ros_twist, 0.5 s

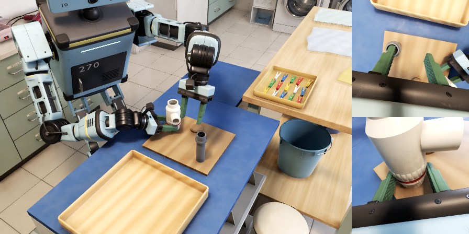R 503 129 36, 19 90 -39, 98 -20 1, 57. L 679 99 198, 15 -30 -94, -93 -37 -3, 56. Base. Camera 1324 -374 829, -66 42 -62, 55 83 -2

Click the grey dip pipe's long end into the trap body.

right_twist: {linear: {x: 0.000, y: 0.000, z: 0.000}, angular: {x: 0.00, y: 0.00, z: 0.00}}
right_gripper: {position: 0.048}
left_twist: {linear: {x: 0.049, y: 0.037, z: -0.048}, angular: {x: -0.50, y: -0.39, z: 1.18}}
left_gripper: {position: 0.056}
cmd_vel: {linear: {x: 0.000, y: 0.000}, angular: {z: 0.000}}
